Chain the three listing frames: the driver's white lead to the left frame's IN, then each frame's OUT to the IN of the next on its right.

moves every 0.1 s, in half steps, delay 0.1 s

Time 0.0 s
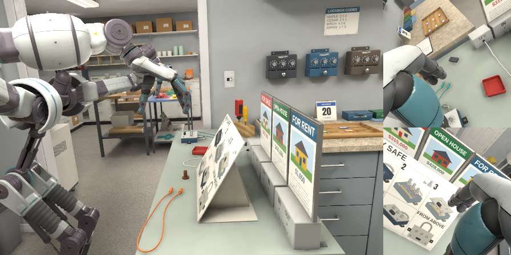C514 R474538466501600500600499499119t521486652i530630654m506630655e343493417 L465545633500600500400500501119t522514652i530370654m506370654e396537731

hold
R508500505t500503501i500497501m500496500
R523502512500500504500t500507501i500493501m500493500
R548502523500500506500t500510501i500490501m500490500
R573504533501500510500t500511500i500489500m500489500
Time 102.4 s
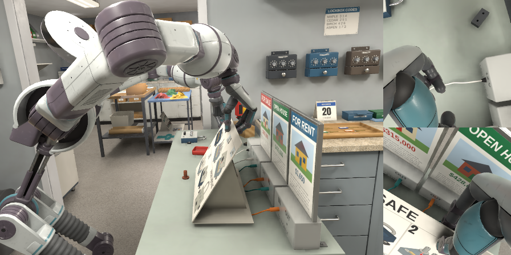C514 R533565492465594502594535496003t522539653i530562654m509562654e469491391 L538584577533579448515441421021t524470633i525412635m509446593e438510655

R517450495t500490500i500517501m499515501 L443442577510516504500e429480542
R524422490t499487500i500516500m497516500 L449448571510514504500e435482536
R521412478t499489500i500514500m497513500 L460458555510512503500
R512420461t500492500i500511500m498512500 L470472538507508501500
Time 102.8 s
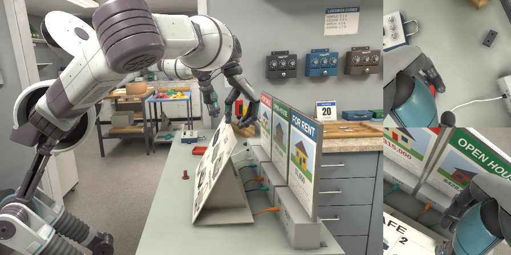C514 R536555490466594502594534496029t522529653i530578655m509578655e468488392 L526572593526583450507447415021t524470633i525412635m509446593e423505664

R494444438500502500500t500497500m499507500 L484484519
R478464416499502498500i500504500e453520439 L494494507501502502500
R465478400499502498500t500502501e445536423
R462480392498502496500e436544418 L501500497
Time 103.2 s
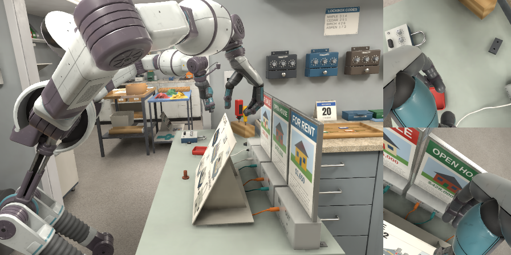C514 R536542479467594502594533495047t521522653i530589655m506589654e461488385 L522568598523584452504450414021t524470633i525412635m509446593e418504667

R462480397498504496500t500503500e437544426
R465482409
R473484429t500502500
R482490451498500501500
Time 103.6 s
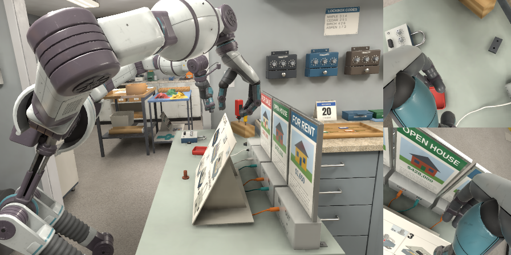C514 R528538459469595503595531493044t522525653i530590654m506590654e448497370 L522568598523585452504450414021t524470633i525412635m509446593e418504667

R491494473
R498498490
R499498498500500500500
hold
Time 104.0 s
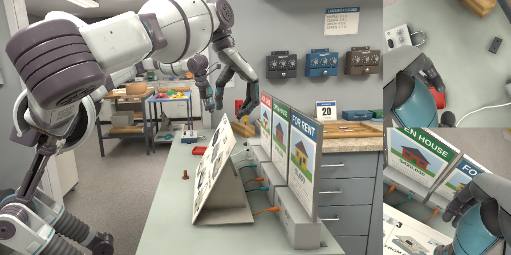C514 R526537452469595502595531493044t522526653i530590654m506590654e444500366 L522568598523585452504450414021t524470633i525412635m509446593e418504667

hold
hold
hold
hold
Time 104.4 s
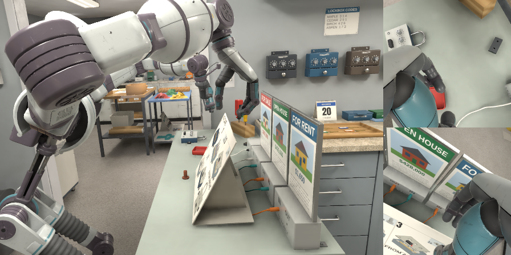C514 R525537452470595503595531493044t522526653i530590654m506590654e444501366 L522568598523585452504450414021t524470633i525412635m509446593e418504667

hold
hold
hold
hold
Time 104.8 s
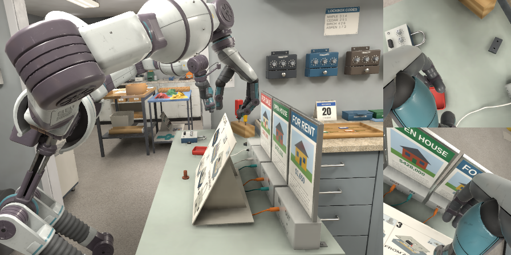C514 R525537452470595502595531493044t522526653i530590654m506590654e444501366 L522568598523585452504450414021t524470633i525412635m509446593e418504667

hold
hold
hold
hold
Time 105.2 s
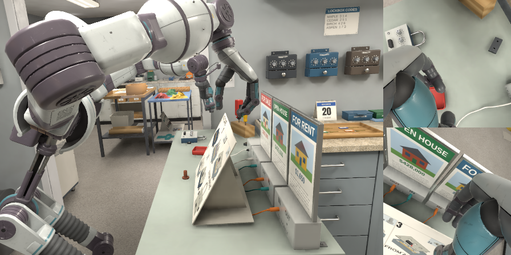C514 R525537452470595502595531493044t522526653i530590654m506590654e444501366 L522568598523585452504450414021t524470633i525412635m509446593e418504667

done
